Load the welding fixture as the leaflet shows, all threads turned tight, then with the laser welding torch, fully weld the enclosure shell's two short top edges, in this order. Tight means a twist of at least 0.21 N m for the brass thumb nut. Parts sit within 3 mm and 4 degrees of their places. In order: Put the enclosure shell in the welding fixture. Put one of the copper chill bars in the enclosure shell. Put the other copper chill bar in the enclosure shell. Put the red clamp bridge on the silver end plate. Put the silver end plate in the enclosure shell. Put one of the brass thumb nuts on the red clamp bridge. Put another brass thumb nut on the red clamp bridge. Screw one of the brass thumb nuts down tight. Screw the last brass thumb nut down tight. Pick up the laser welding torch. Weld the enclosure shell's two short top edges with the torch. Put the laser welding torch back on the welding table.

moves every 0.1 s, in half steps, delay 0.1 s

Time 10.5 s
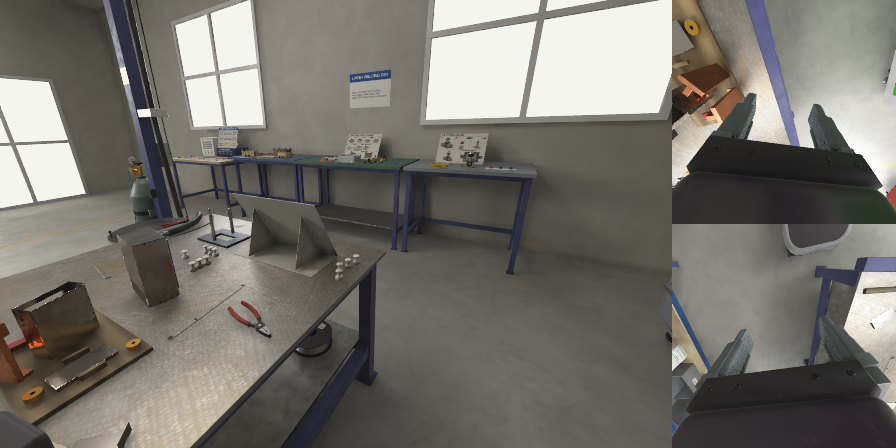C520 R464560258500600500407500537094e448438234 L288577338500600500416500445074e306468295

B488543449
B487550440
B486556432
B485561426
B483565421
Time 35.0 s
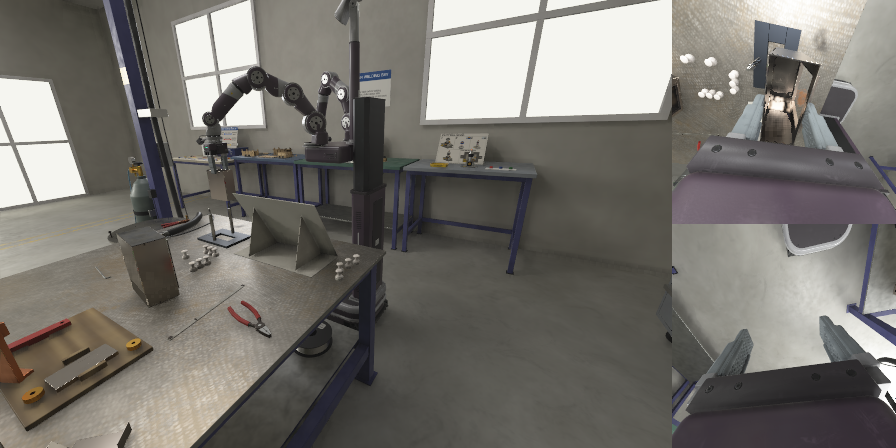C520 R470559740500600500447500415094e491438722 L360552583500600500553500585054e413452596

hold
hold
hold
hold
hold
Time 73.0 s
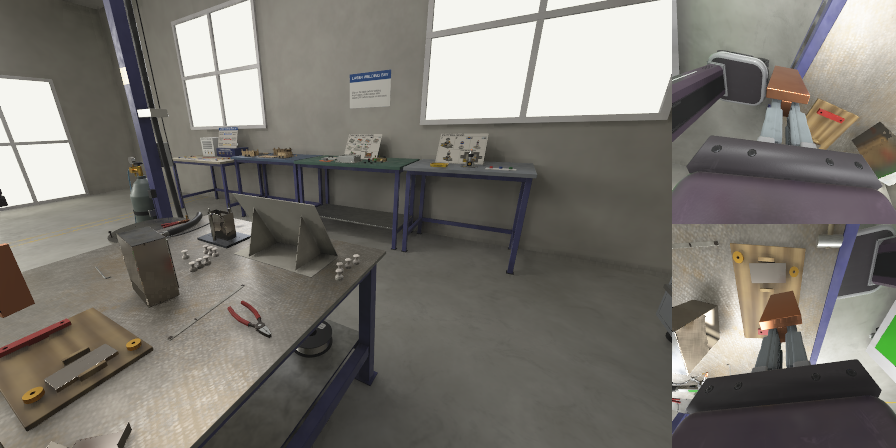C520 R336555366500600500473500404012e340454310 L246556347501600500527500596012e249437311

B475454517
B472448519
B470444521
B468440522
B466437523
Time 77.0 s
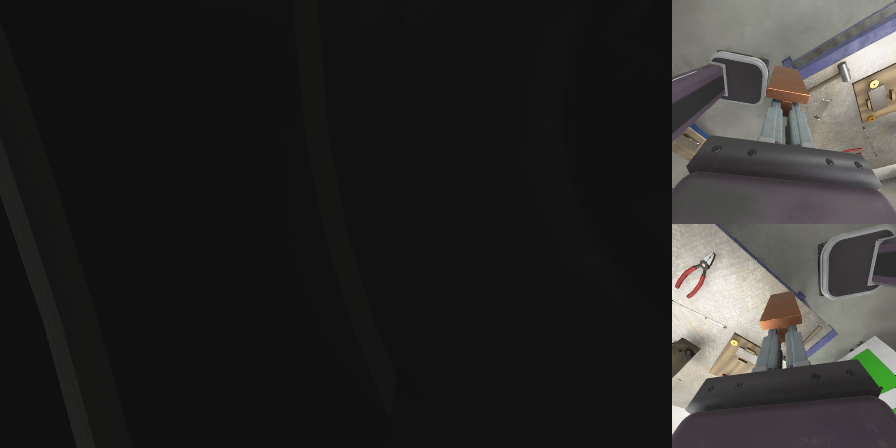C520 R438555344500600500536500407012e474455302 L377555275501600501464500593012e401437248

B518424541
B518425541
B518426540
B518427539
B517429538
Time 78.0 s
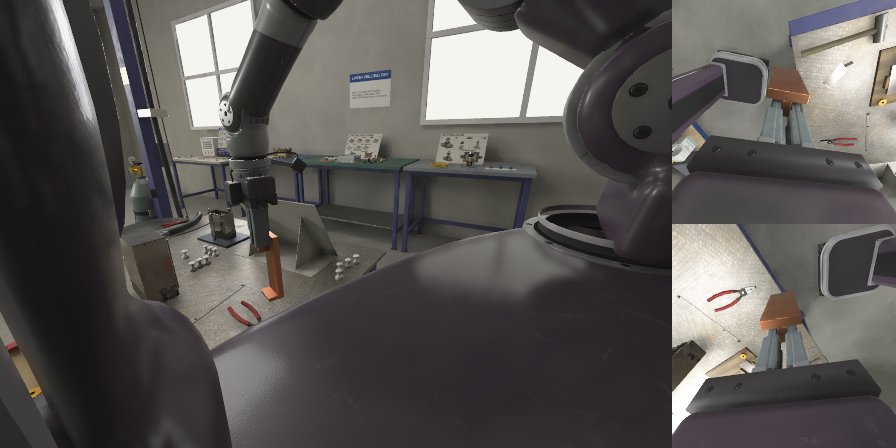C520 R464555378500600500560500420012e510455347 L424555295500600501440500580012e453437275

B512447529
B511451526
B510455524
B509459522
B508464519
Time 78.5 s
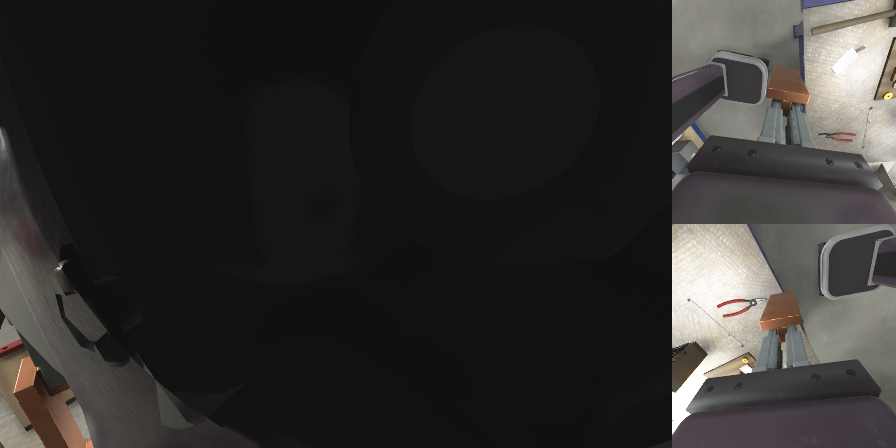C520 R470555390500600500566500425012e518455361 L437555303500600501434500575012e467437285

B507470516
B506475514
B505480511
B503485508
B502490505
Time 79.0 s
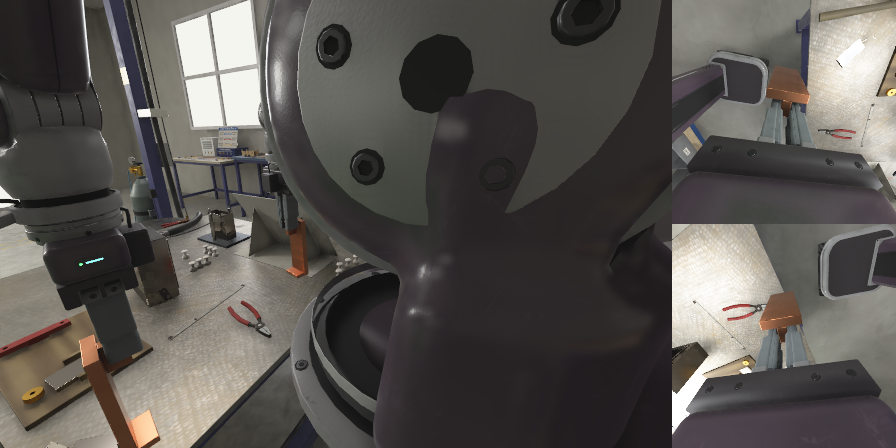C520 R473555398500600500570500429012e523455373 L445555310500600501430500571012e477437294

hold
B501496502
B501491503
B502483505
B503476507
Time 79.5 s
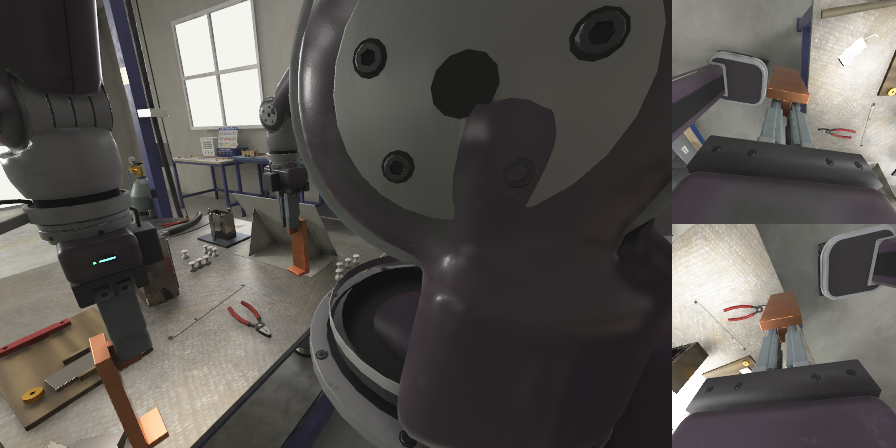C520 R473555399500600500571500430012e525455377 L447556311501600501429500570012e480437297

B504469510
B505463512
B506457514
B507451515
B508445517
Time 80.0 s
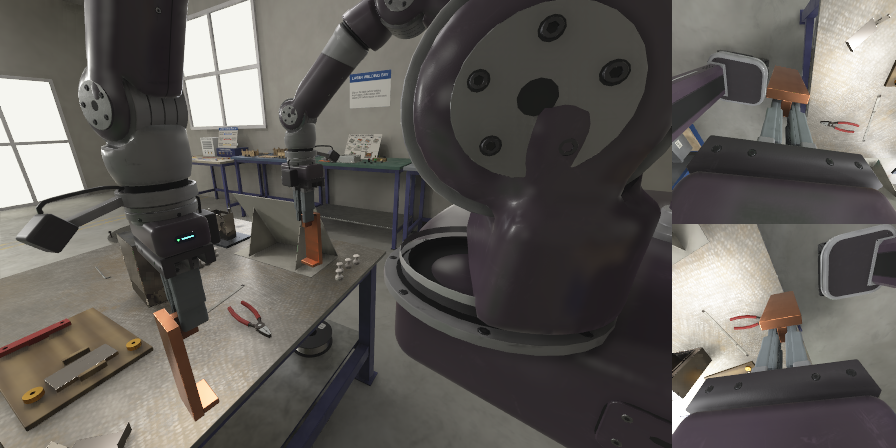C520 R482555412500600500574500433012e534455391 L459556323501600501426500567012e492437310

B509440519
B509436520
B510432521
B511429522
B511427523
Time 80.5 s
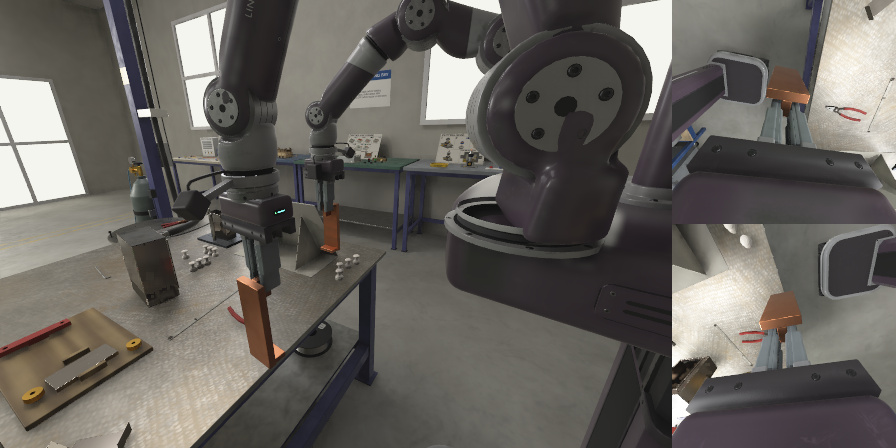C520 R494555434500600500579500438012e547455417 L478555344500600501421500561012e512437333

B511426523
B511425523
B511425523
B511425523
B511427523
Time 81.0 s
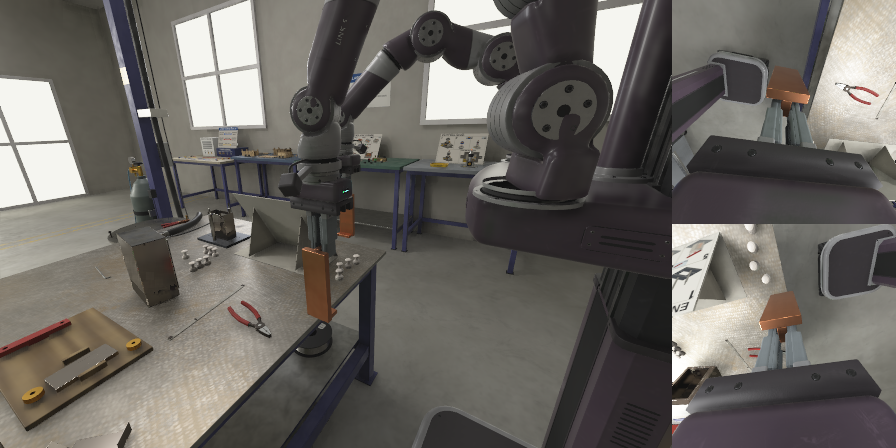C520 R506555461500600500584500445012e560455448 L497555369500600501416500555012e532437361

B510430522
B510433521
B510436520
B509440519
B508444517
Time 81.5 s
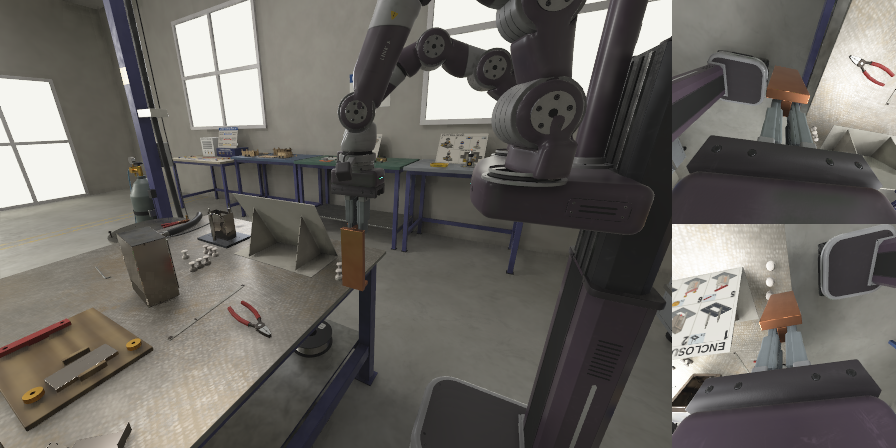C520 R514555485500600500588500452012e569455476 L513555393500600501412500548012e548437387

B507450516
B506456514
B505462512
B504469509
B503476507
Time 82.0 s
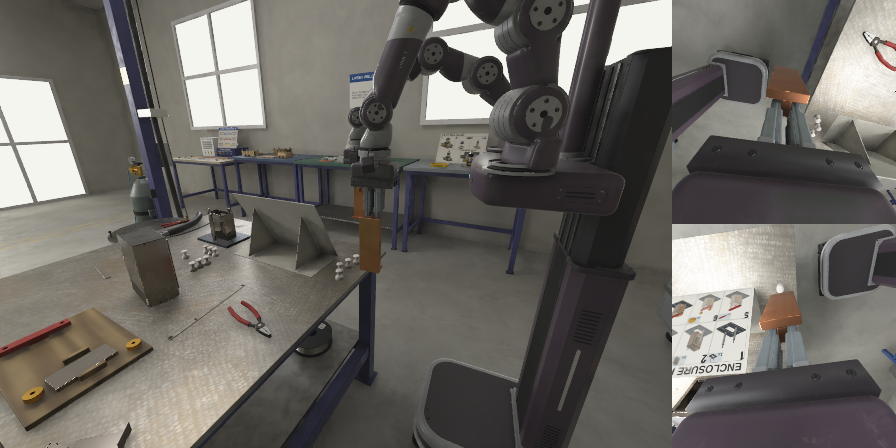C520 R519555501500600500590500456012e574455494 L522555408500600501410500544012e557437404

B502483505
B501491503
B501496502
B501495504
B503489507
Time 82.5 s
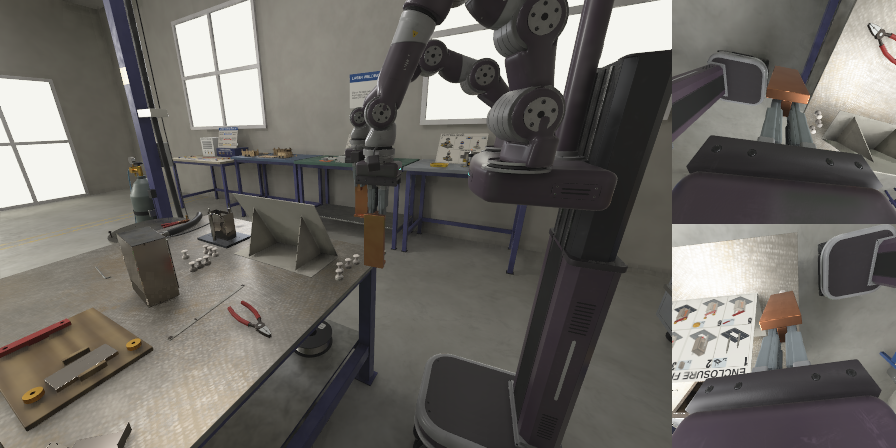C520 R519555504500600500590500457012e575455498 L524556411500600501410500543012e559437408

B504482511
B506474515
B508468519
B510462523
B511456527
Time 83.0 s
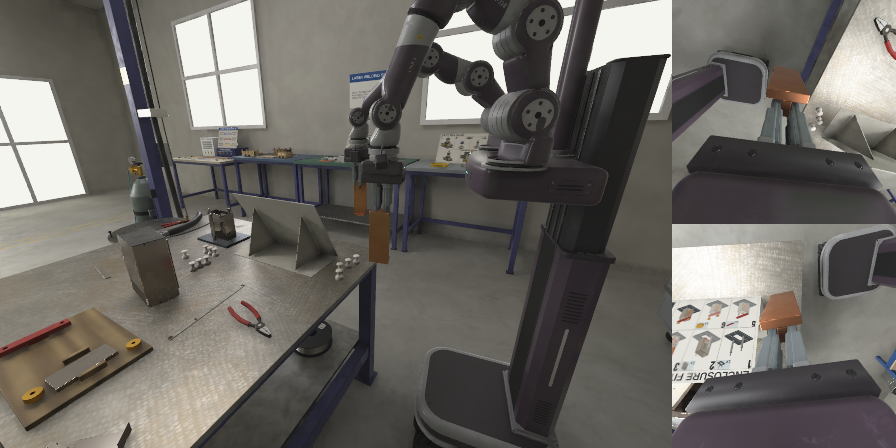C520 R519555511500600500593500463012e574455509 L528555420500600501407500537012e564437418

B512451530
B513447533
B515442536
B516437538
B518434540
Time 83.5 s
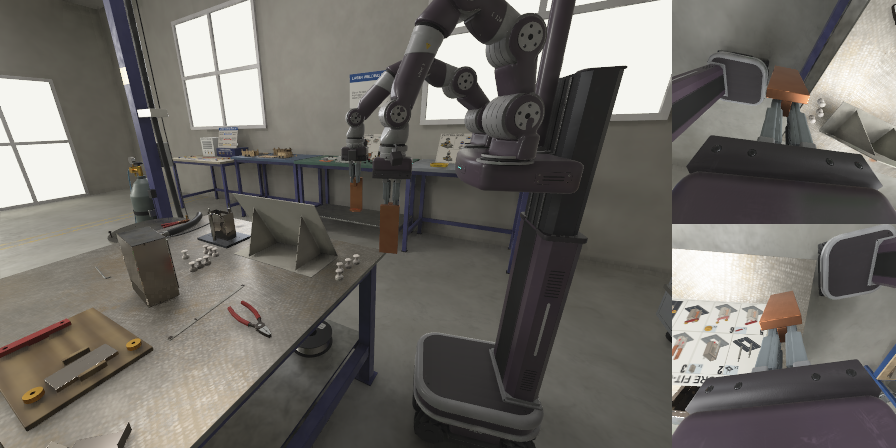C520 R516555524500600500596500473012e572455525 L536555434500600501404500527012e570437434

B518431542
B519429543
B519427544
B520427545
B520426546
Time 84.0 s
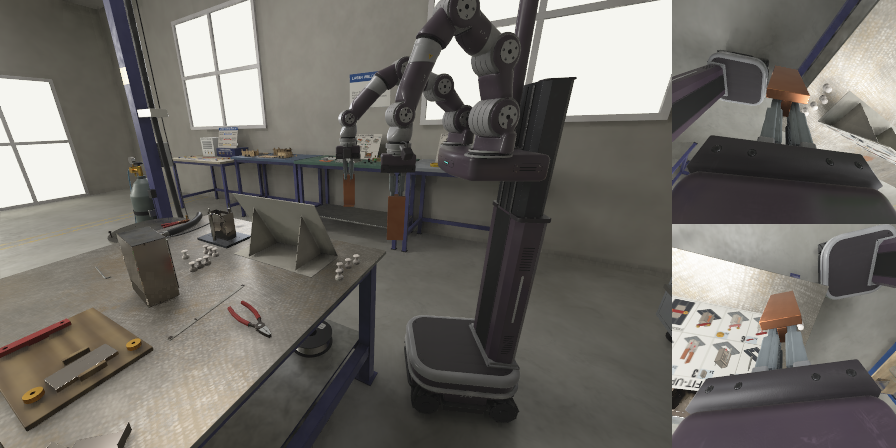C520 R510555544500600500599500490012e564455557 L544555459500600501401500510012e578437467

B520426545
B519427545
B519429544
B518430542
B518433541
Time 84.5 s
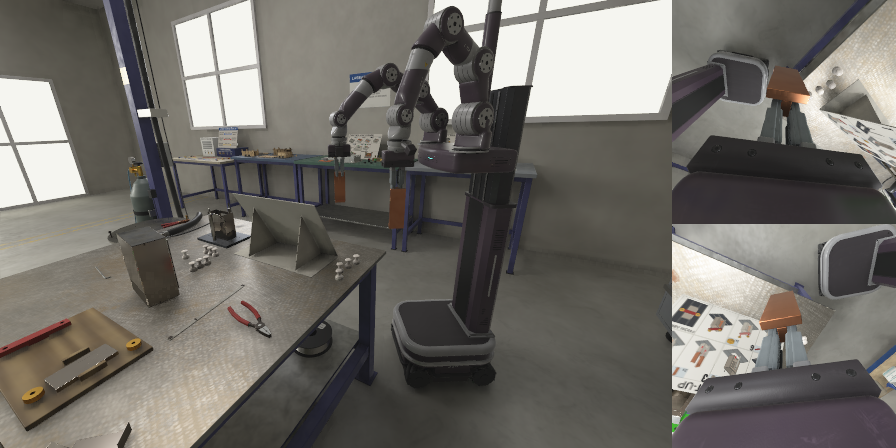C520 R500555562500600500600500506012e551455583 L548555483500600501400500494012e581437497

B517437539
B516440536
B514444534
B513449531
B511455528
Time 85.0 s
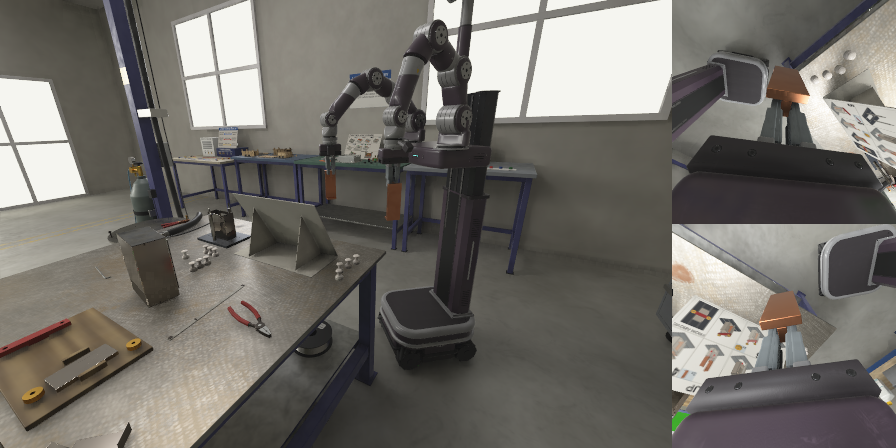C520 R490555575500600500598500519012e539455603 L548555503500600501402500481012e579437521

B510461524
B508467520
B507472516
B505479513
B503486509
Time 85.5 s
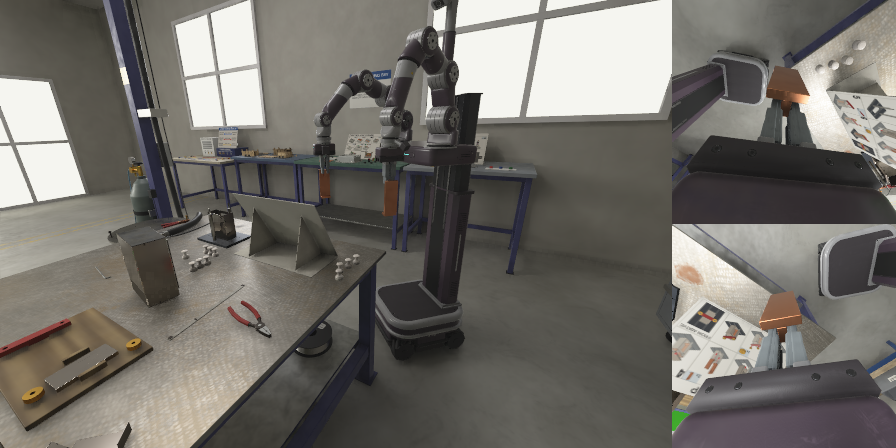C520 R484555582500600500597500525012e531455613 L547555514500600501403500475012e576437533

B501493505
B501496502
B504494504
B508488508
B512481512
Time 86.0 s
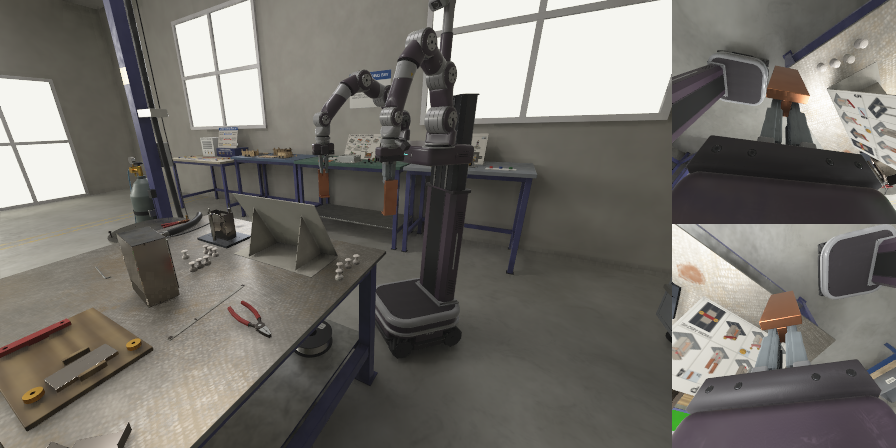C520 R484555582500600500596500527012e529455614 L547556515499600501404500473012e576437536

B516475516
B519469520
B523464524
B526459527
B530454530
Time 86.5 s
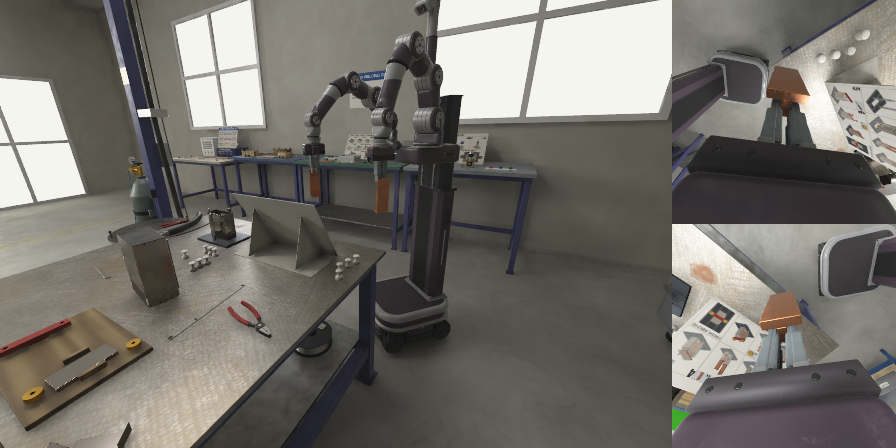C520 R472555586500600500594500533012e517455620 L540555523499600501406500466012e568437544

B532450533
B535446536
B537443538
B539440539
B540439540
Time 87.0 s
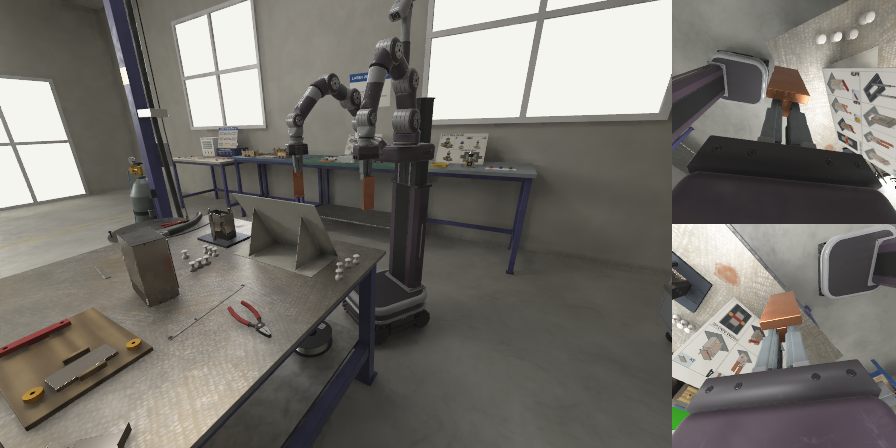C520 R448555590500600500589500546012e486455630 L524555537499600501411500454012e548437563

B541437541
B542437542
B542437542
B542438541
B540439540
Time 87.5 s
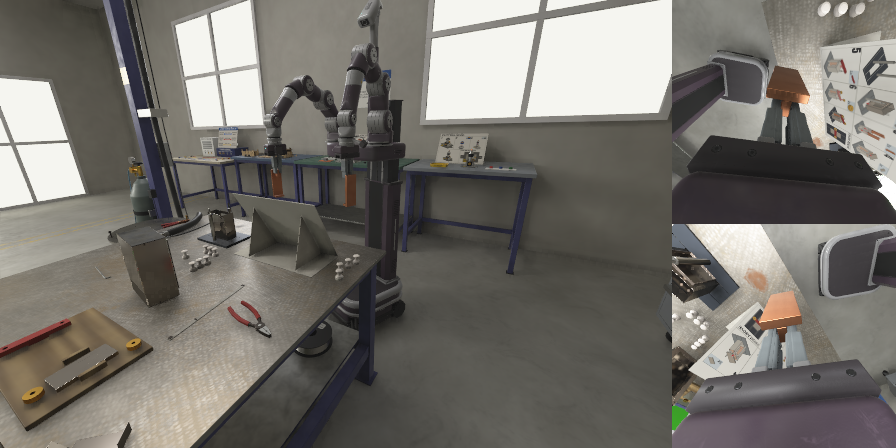C520 R422555590500600500581500559012e454455636 L505555550499600501419500441012e525437579

B539441539
B537443538
B535446536
B532449533
B530454530
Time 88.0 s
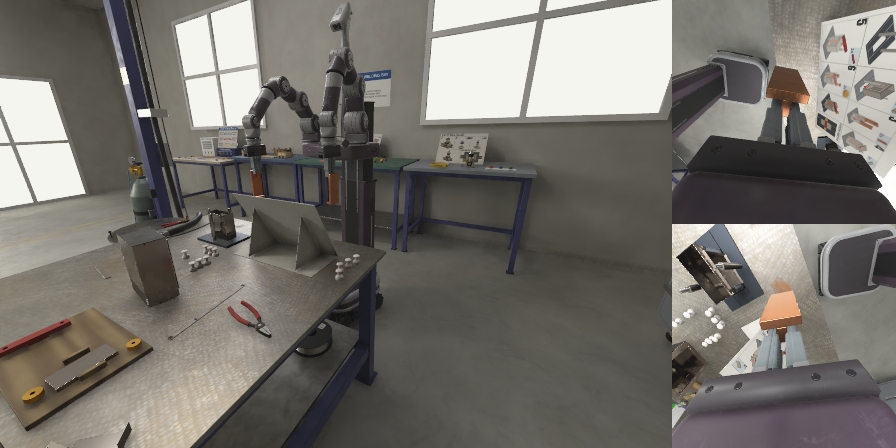C520 R400555588500600500572500569012e425455637 L487555559499600500428500431012e503437590

B527459527
B524464524
B520469521
B516475517
B511481512
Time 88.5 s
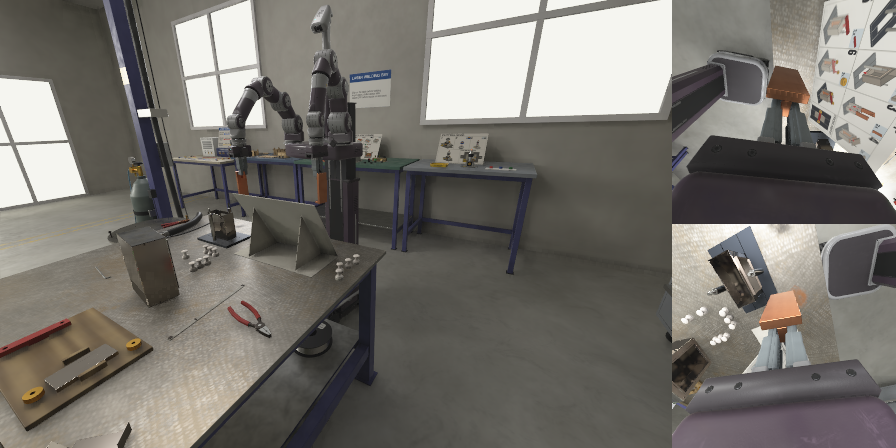C520 R386555584500600500566500575012e407455636 L476555563499600500434500425012e489437596

B507487508
B504493504
B503493504
B506485508
B511472514
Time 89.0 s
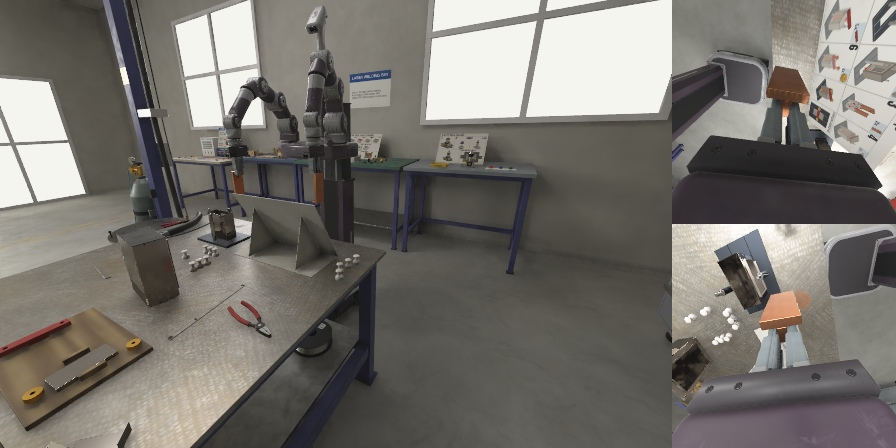C520 R383555583500600500564500577012e401455636 L473556564499600501436500423012e485437598

B516459520
B520449525
B523443528
B524443529
B522446528
